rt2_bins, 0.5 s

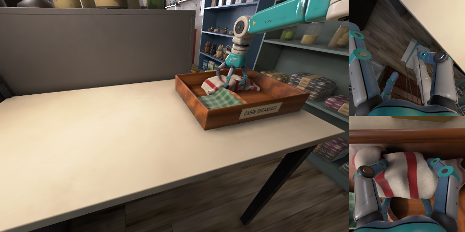R 545 -586 51, 13 -3 -99, -87 -49 -9, 93, tips 0 -53 123, 55 0 123, 0 53 123, -59 0 123. L 323 364 160, 1 -1 -100, 95 -32 1, 58, tips 0 35 123, 97 0 108, 0 -36 123, -96 0 108. Base. Head -31 35. Camera 151 -46 289, 69 -43 -58, -52 -85 0

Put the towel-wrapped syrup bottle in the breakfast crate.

0 129 128 128 128 128 128 21 128 114 127 147 128 128 128 145 128 111 128 128 128 128 128 128 128 128 137 128 128 128 128 128 128 128 128 128 128 128 128 128 128 128 128 128
